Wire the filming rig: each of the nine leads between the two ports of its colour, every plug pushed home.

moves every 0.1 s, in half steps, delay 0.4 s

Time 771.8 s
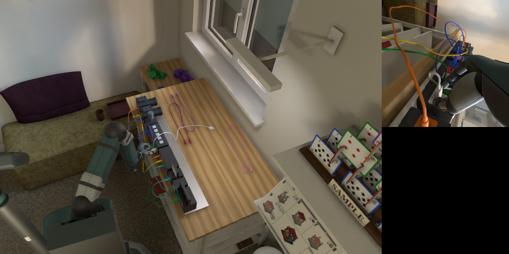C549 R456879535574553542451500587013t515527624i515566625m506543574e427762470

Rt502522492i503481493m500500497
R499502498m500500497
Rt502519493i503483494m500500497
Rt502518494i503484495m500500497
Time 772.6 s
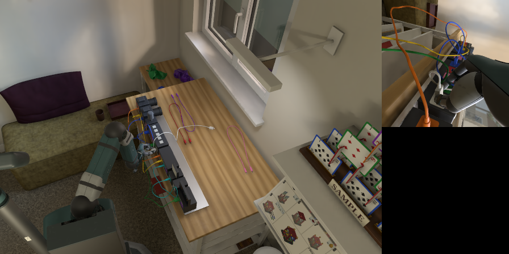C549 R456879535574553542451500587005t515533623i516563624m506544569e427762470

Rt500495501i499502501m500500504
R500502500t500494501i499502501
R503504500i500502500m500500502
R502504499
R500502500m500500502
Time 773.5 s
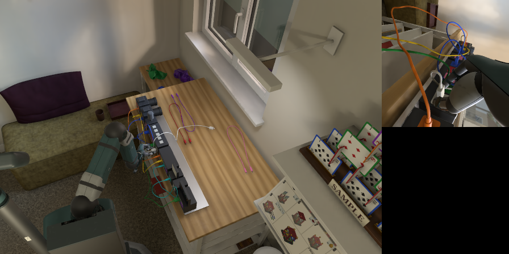C549 R456880535574553542451500587012t515528625i515566625m507543571e427762470

hold
Rt500506500i500496500
Rt500501500i500499500
Rt501509498i501492498m500500499
Rt501516495i502484495m500500497
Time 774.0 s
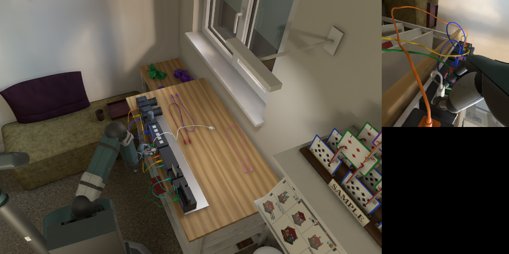C549 R456880535574553542451500587009t515530625i515565625m507543574e427763471

Rt502520493i503480493
Rm500500497
Rm500500497
Rm500500497
Rm500500497
hold
Rm500500497
hold
Rm500500497
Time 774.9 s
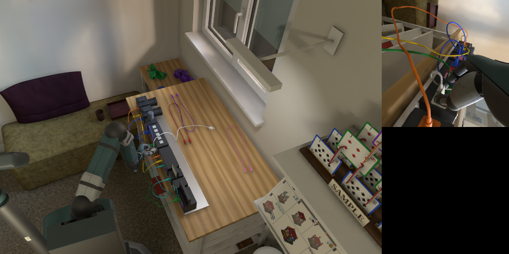C549 R456880535574553542451500587004t515534624i515563625m507543569e427763471

R500500503
R501498502
R501496502m500501499
R504496502
R505496503500500500500
R505496503
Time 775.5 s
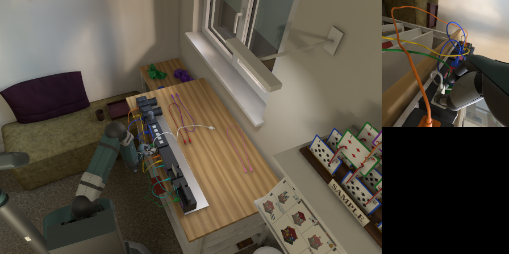C549 R456880535574553542451500587005t515534624i515563625m507543565e427763471

R508498503
hold
hold
R508498503t501522491i504477491
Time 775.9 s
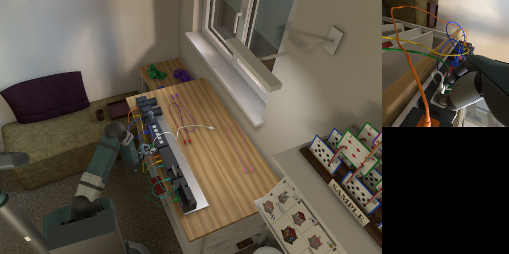C549 R456879535574553542451500587005t516534624i515563625m507544563e427762470

Rt503534484i507466484
R508496503t503538480i508462480
R510496502500502500500
R511498504
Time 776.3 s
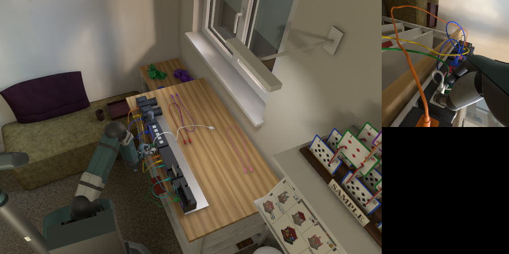C549 R456879535574553541451500587005t517534624i515563625m507544563e427762470

R514498504t503537480i508462479
R515498505502502499500
R515498505
hold
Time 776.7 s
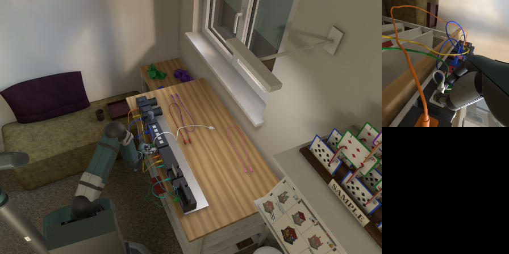C549 R456879535574553541451501587003t518535624i515563625m507544563e427761470

hold
R518500505
R519500507
R522498507503504500500
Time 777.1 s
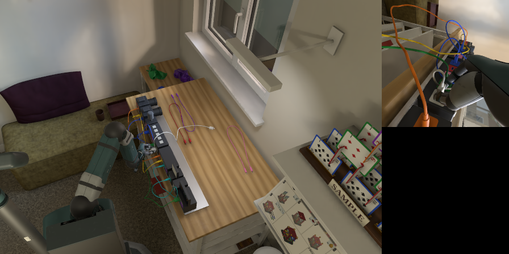C549 R457879535574553541451501587003t518536624i515563625m507544563e427761470

R524498509
R524500509
R524500509
R524500509
R524500509502502499500
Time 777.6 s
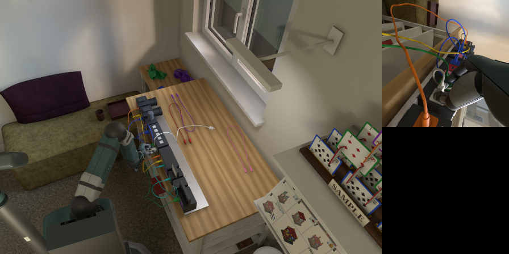C549 R458879535574553540452500588002t520537623i515565625m507544563e428761470

hold
hold
Rt500535480i509456476m500501499
R521500511t500537478i509454474
R523500511
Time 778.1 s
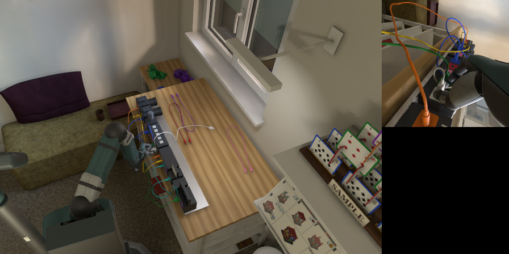C549 R458878535575553540452501588001t521539622i515566626m507544563e428761469

R528500513t500537478
R528500513503504500500
hold
R515502511
R507502508503500497500
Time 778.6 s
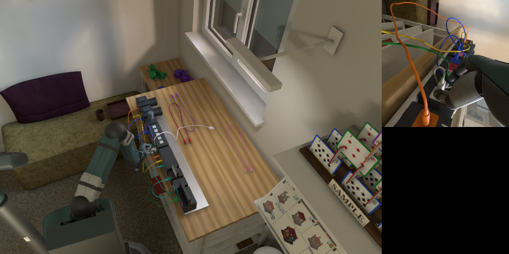C549 R459878535575553540452501588001t522541622i515567626m507545563e428761469

R505502506
hold
hold
R498502507501500502500t499531483i509455477m500499501
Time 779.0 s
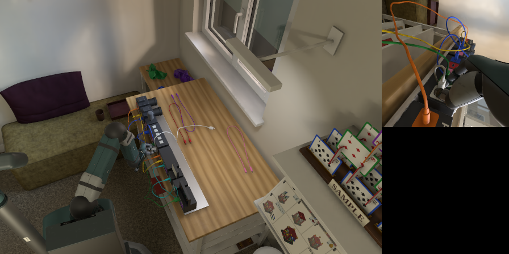C549 R459878535575554539453501588000t523542621i515569626m507545562e428761469

R491502508501498502500t496514494i505469489m499499505
R492502507t494495501i501490498m499499508
R494502505502498499500t494489502i500499500m500499507
R494502502t493490501i498501499m500500504
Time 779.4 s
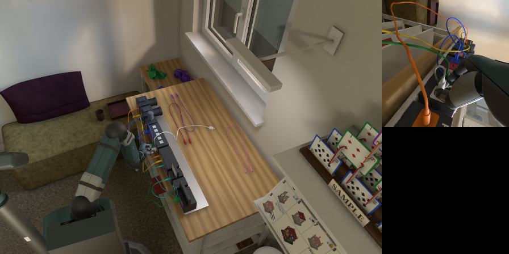C549 R459878535575553540452501588000t522542621i515568626m507545562e428761470

R494502500503498497500t494493501i499503500m500500502
R492504494506496492500t497496500m500500502
R491506492508494485500t500499500i499504501m500500502
R493506495511492482500t502502500i500502500m500500502
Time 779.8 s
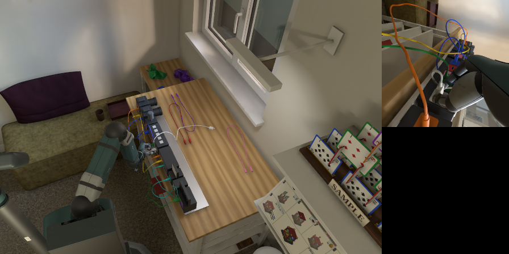C549 R457879535574553541451500587008t517530624i515563625m506544570e427762470

R495504497513494481500i501500500m500500502
R497504497511494482500i500499500
R497504497510496484500i500499500
R499502498506498489500
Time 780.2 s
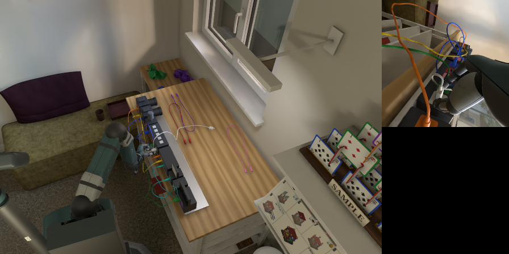C549 R455879535576545546448500586014t514526625i515566626m506544572e427764471

R500500500
hold
hold
R502502499t500506500i500495500
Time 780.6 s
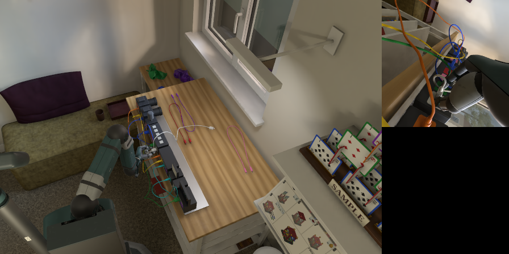C549 R455880534579532552445500584012t515528625i515566626m507544574e427771474

R500504497
Rt500506500i501495500
Rt500508498i501492498
Rt502523491i504477491m500500498
Rt505537481i507464480m500500497
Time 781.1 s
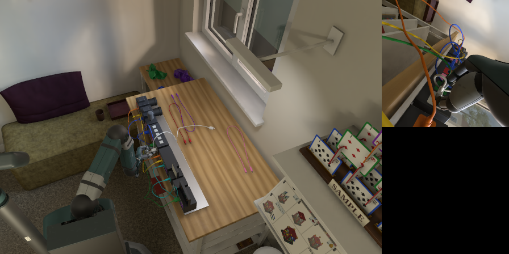C549 R455880534580531552445500584009t515530625i515564626m507544574e427772474

Rt506541478i509461477m500500497
Rt506541478i509460477m500500497
Rm500500497
Rm500500497
Rm500500497
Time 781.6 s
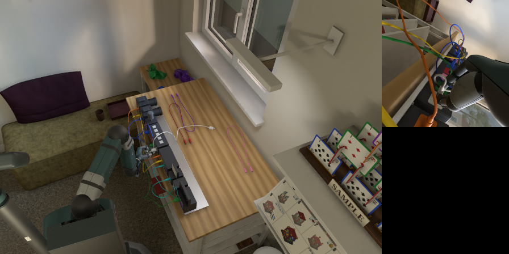C549 R455880534580531552445500584004t515533624i515561625m507544572e427772474

R498498501
R500498503m500500497
R504498505
R507496505m500500497
R509496508
R512498508500502500500
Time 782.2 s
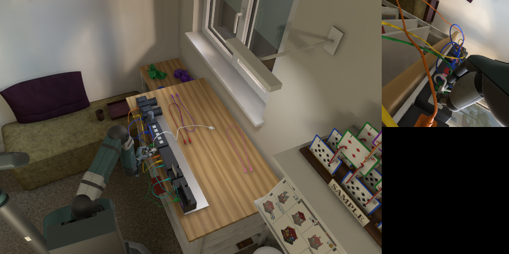C549 R455880534580531552445500584004t515534624i515561625m507544567e427772474

R515498508m500501498
R518498511
R518500511502502499500
hold
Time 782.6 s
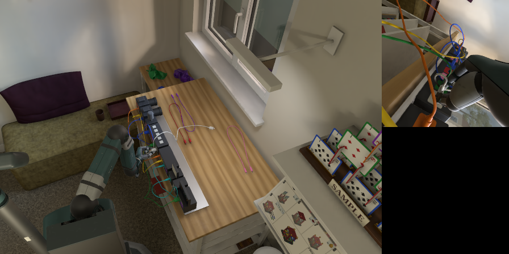C549 R455880534580531552445500584004t516534624i515562625m507544564e428771474

hold
R501502502500500500500
hold
hold
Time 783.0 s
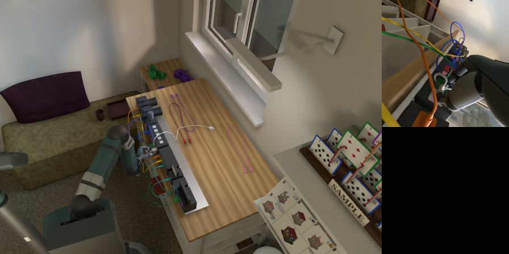C549 R457879534580531551446501584004t517535624i515562625m507545562e428771474

hold
R500500500
hold
hold
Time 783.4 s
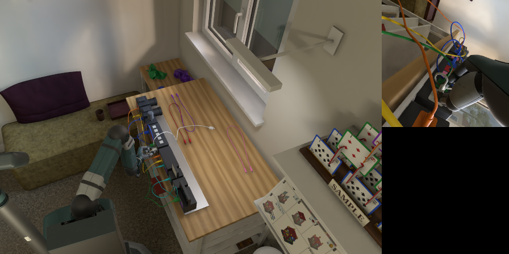C549 R457879534580531551446501584004t516535624i515563626m507545562e428771474

hold
R503500500t504538480i508460478
R505500503t502520493i504479493
R507500508t500499500i500500501
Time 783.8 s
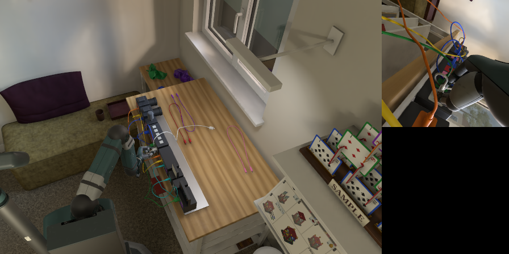C549 R457879534580531551446501584004t516535624i515563626m507545562e428771474

Rt500498500i499502500
R501500504t500496500i499504500
R496500501t499494500i499504499m500499503
R492496497t499494500i500504499m500499504
R485486492500498500500i500501499m500498508
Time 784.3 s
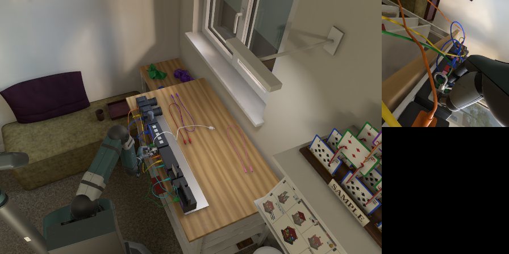C549 R457879534580531551446501584006t517534624i516564627m507545562e428771474

R481476487t499499500i500499499m499499507
R480458486500498500500i500498500m499500506
R484442485500498500500
R504426486500502503500m500500502
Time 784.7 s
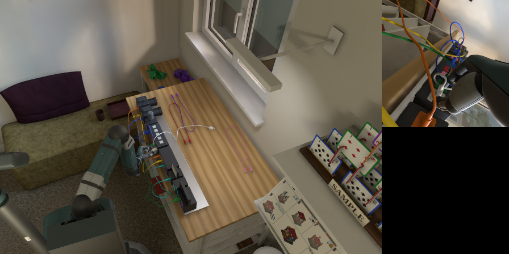C549 R456879534580531552446500584014t516527624i515568625m507544565e428771474

R528414489498508507500m500500502
R559414488495514510500
R584424487493520514500
R607444486493526519500m500501501
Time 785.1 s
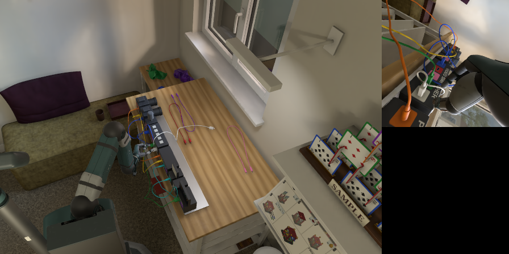C549 R452871532579531553444500583013t515527624i515567625m506543572e425762471

R619462483493530522500
R626474483491530524500
R630478481491530524500
R630482481494530524500
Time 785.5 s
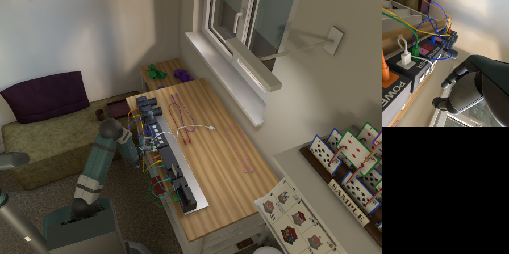C549 R466852528581540542455499589013t515527624i515567625m506543573e427745459

R630482481496530522500
R627482481496530522500
R624480481497528521500
R612478482496524517500
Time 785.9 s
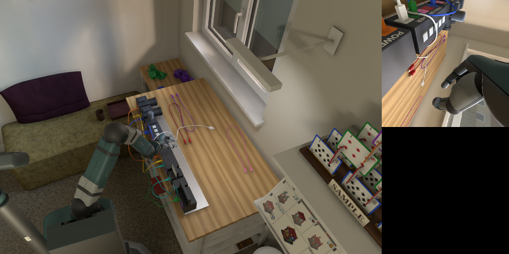C549 R493847524580556521476498597013t515527624i515567625m506544574e434739449

R597478484498520513500
R572482488499514508500
R546488492500508503500
R523492496500504500500
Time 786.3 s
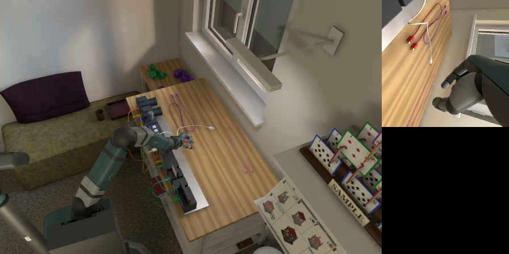C549 R520843520572569503498499600013t515527624i515567625m506544574e443741445

hold
hold
hold
B502500499
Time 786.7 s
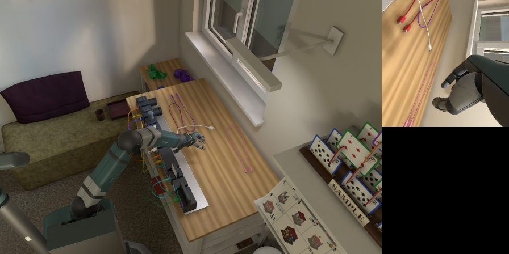C549 R533840517568573496507500600013t515527624i515567625m506544574e449744443

B510500497
B520500494
R498502504 B531500492
B540500489
B548499486
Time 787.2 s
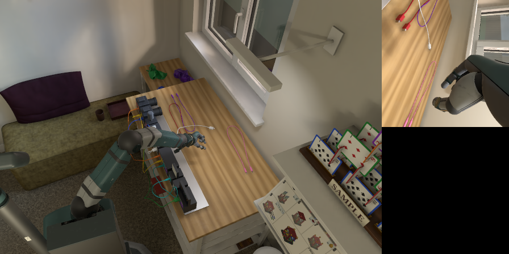C549 R533840517568573496507500600013t515527624i515567625m506544574e449744443

B555499484
B561499484
B566499483
B568499481
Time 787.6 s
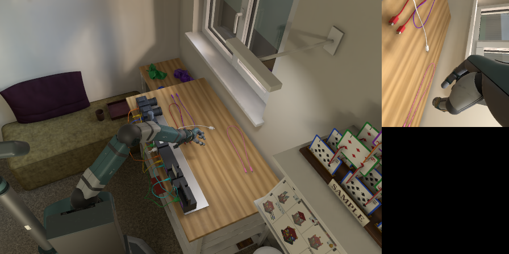C549 R532840526568573494509499600013t515527624i515567625m506544574e446744454

B568499482
B567499481
B564499482
B559499484
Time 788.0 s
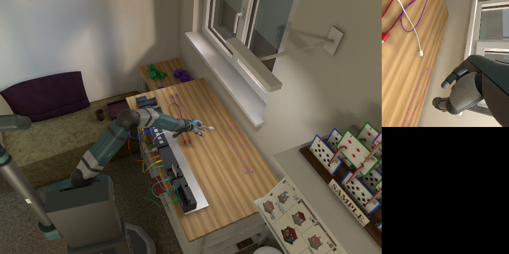C549 R532840544568573491514499599013t515527624i515567625m506544574e442744476

B554499485
B546499487
B539499490
B529500493
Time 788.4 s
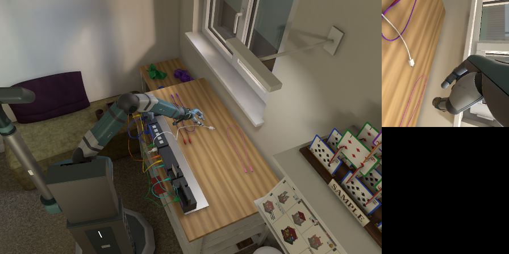C549 R532840562567573487519500598013t515527624i515567625m506544574e439744502

B518500496
B507500498
hold
hold
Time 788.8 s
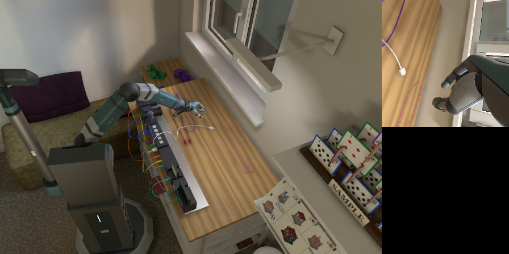C549 R533840579566573484524500597013t515527624i515567625m506544574e437744520

hold
hold
R507516505t500495500i500505500
R514536509
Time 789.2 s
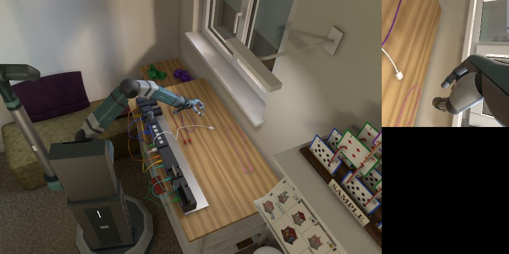C549 R533840583566573484524500597013t515527624i515567625m506544574e437744524

R527566519i500504500
R537588526
R539602529
R539604532
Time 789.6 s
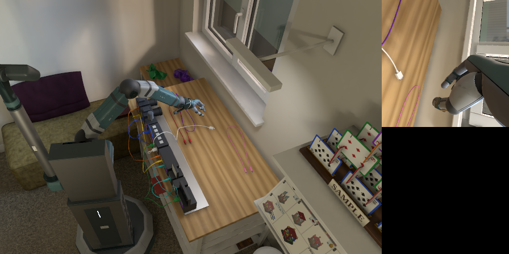C549 R533841583566573484525500597014t515526624i515568625m506544574e437745525

R536598529
R531586526
R523562520
R513538515
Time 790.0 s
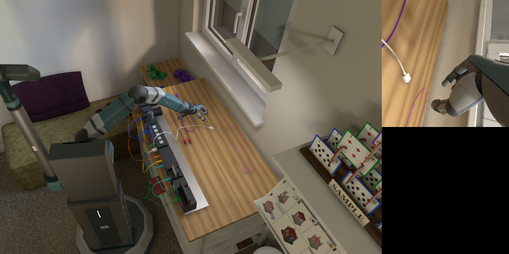C549 R541859587566573483525500597020t515522624i515571625m506544574e446761530

R507518508
hold
hold
R498500501500500500500
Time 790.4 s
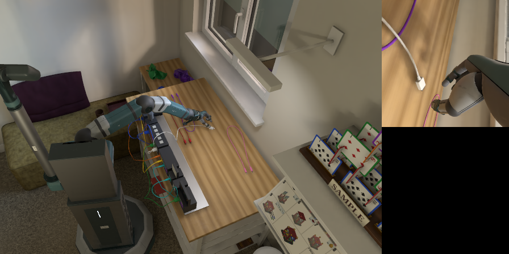C549 R548877593566573483524500597020t515522624i515571625m506544574e451781534

hold
R501508504
R502518509500500503500
R503530513501502504500
R505536514502502506500
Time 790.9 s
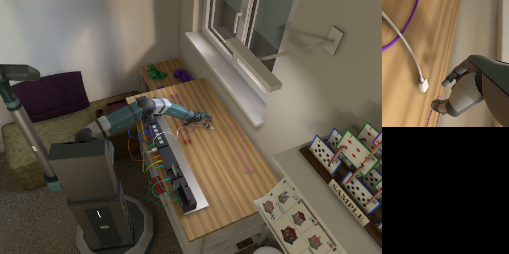C549 R549879593566573484524500597020t515522624i515571625m506544574e452784535

R504536510
R501528504
R500520503
R500514500
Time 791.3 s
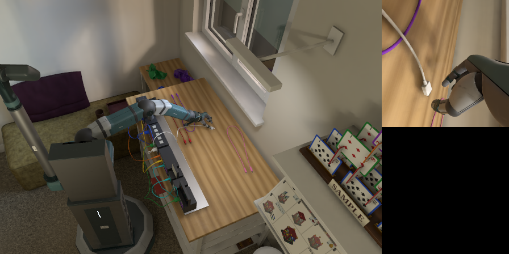C549 R549883595565574484525500597020t515522624i515571625m506544574e452789535

hold
hold
hold
Rt500504500i500495500
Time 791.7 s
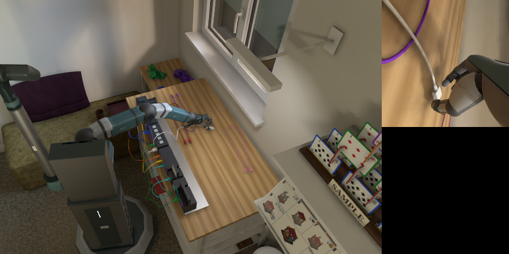C549 R550889596563576484525500597020t515522624i515571625m506544574e452796536

hold
Rt500504500i500495500
Rt500503500i500495500
Rt500503500i500495500
Rt500503500i500495500
